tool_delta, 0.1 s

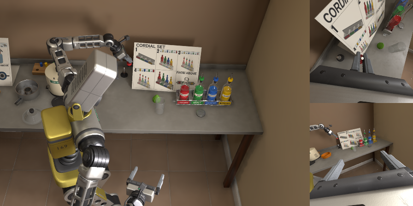R 56 1288 739, 33 16 93, 94 -7 -32, 110. L -64 1359 1550, 57 81 17, 28 0 -96, 9. Base. Camera 1588, 5 75 66, 100 -6 0

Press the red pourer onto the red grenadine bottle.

R500500500 L532528516501500499491
